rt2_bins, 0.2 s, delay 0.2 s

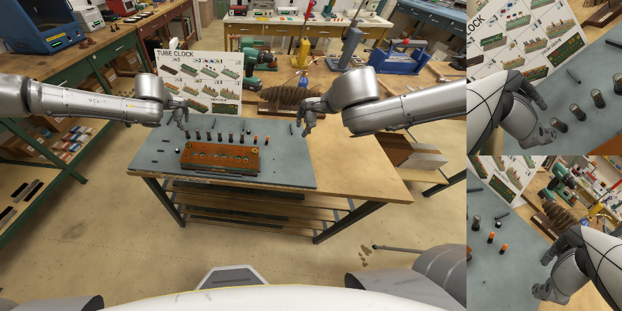R 568 -281 167, 0 0 -100, 100 -1 0, 21, tips 14 24 134, 17 76 135, 7 47 80, -11 43 71. L 702 162 107, 0 0 -100, -98 22 0, 21, tips 14 -25 134, 17 -76 135, 7 -47 80, -11 -44 71. Base. Head -4 50. Camera 133 -6 557, 64 -5 -77, -7 -100 0

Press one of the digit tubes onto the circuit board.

0 128 128 128 128 128 128 203 128 128 128 128 128 128 128 128 128 128 128 128 128 128 127 128 128 129 204 128 128 128 128 128 128 128 128 128 128 128 128 128 128 128 128 128
